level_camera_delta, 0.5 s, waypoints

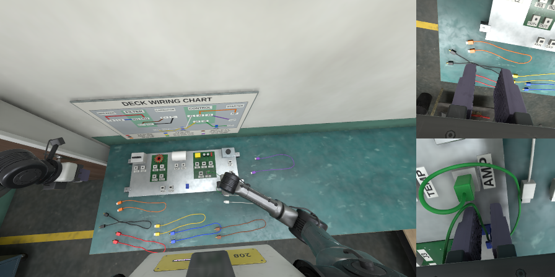R 92 806 37, 0 100 0, 7 0 -100, 14. L -458 514 55, 0 100 0, 100 0 7, 24. Base. Head -4 69. Camera 852, 0 93 36, 100 0 0

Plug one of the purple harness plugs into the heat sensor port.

R473452499501500501499 L500500500 B500501500
